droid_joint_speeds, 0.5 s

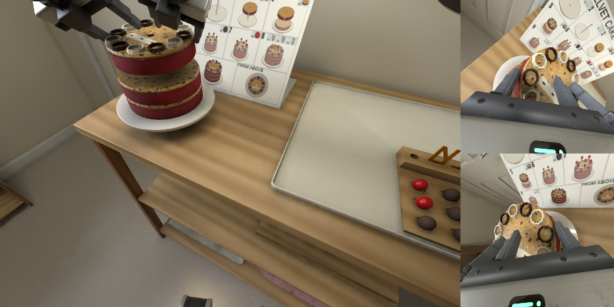R joints 117 -10 -103 61 -95 58 85, 572 168 217, 66 27 -70, 3 -94 -34, 70. L joints 116 65 -102 99 -88 56 47, 566 293 211, 68 -26 -69, 4 -92 39, 70. Torso joints 344. Base. Camera 119 9 355, 66 8 -74, 11 -99 0

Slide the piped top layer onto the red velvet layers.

[-0.04, 0.01, -0.05, 0.05, -0.06, -0.05, 0.07, 0.38, -0.06, 0.03, -0.02, 0.05, -0.06, -0.07, 0.03, 0.38, 0.000, 0.000, 0.000, 0.000]
